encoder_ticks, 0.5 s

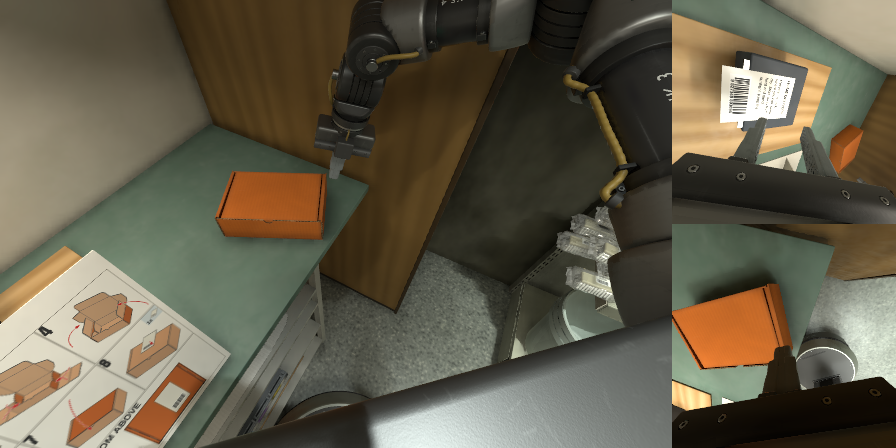R joints 109 19 -118 89 -56 19 -1, 591 -126 944, 6 20 -98, -26 -94 -21, 0. L joints 101 97 -101 87 -68 26 -48, 394 635 933, 42 -39 -82, 60 -56 57, 46. Torso joints 700. Base. Camera 122 -17 1388, 59 -14 -80, -23 -97 0
3289,2264,703,3065,1415,2260,2037,0,3199,3153,900,3032,1279,2346,1497,46,700,0,0,2048

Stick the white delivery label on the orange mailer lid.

3287,2264,702,3065,1416,2258,2037,0,3205,3153,825,2893,1280,2405,1359,46,701,0,0,2048
